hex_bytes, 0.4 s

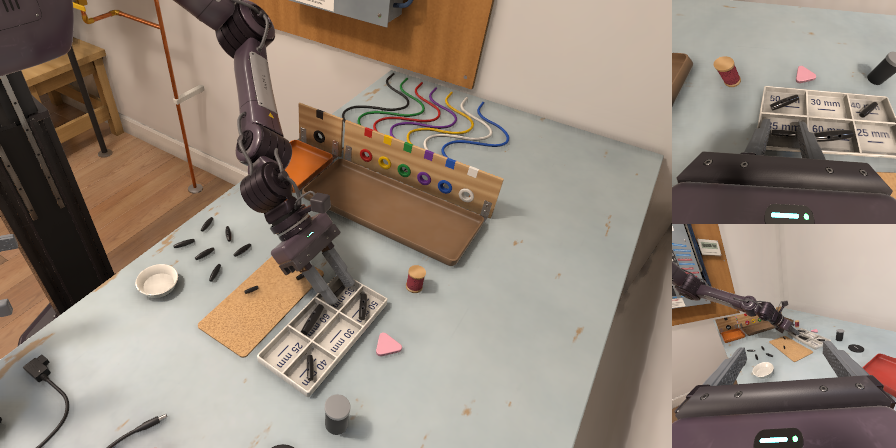R -411 490 422, 92 8 38, 38 -1 -93, 110. L 23 653 545, 59 69 -43, -59 0 -81, 39. Camera 1455, 2 68 73, 100 -3 0

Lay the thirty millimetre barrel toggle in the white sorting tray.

8008008008008008000008518097B17F67FC80EA5C
